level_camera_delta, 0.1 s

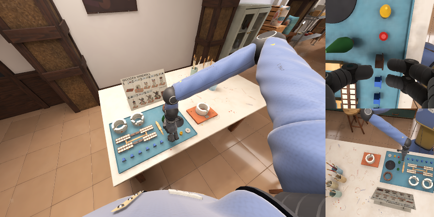R 47 708 394, 0 100 0, 45 0 -89, 21, tips 0 -22 158, 15 21 160, -15 21 160. Base. Head -3 47. Camera 783, 0 74 68, 100 0 0

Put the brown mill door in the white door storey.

R500501500500500500499t500500500i500500500m500500500 E501500
